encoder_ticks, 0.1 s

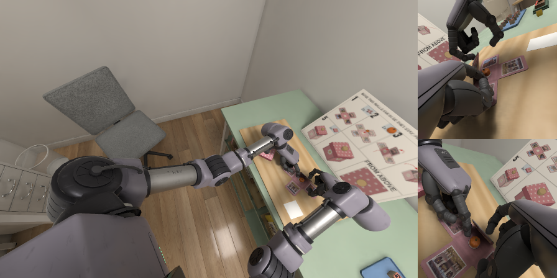R joints 37 -13 78 11 -84 -16, 639 -86 50, -9 17 -98, 89 45 0, 25, tips 15 19 109, 23 74 110, 5 44 74, -11 40 66, -27 38 59. L joints 45 -9 53 42 -81 -60, 636 23 1, -5 -27 -96, -37 90 -23, 0, tips 32 -78 94, 26 -110 121, 5 -40 64, -11 -37 59, -27 -36 54. Torso joints 404. Base. Camera 198 55 680, 28 41 -87, 82 -57 0
2466,1898,2938,2175,1093,1866,25,15,19,109,23,74,110,5,44,74,-11,40,66,-27,38,59,2564,1942,2656,2521,1121,1365,0,32,-78,94,26,-110,121,5,-40,64,-11,-37,59,-27,-36,54,404,0,0,2048

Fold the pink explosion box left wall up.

2460,1902,2946,2188,1089,1860,24,15,19,108,23,73,110,5,44,73,-11,41,66,-27,38,59,2563,1940,2654,2509,1122,1368,0,32,-78,94,26,-105,123,5,-40,65,-11,-38,59,-27,-36,54,404,0,0,2048
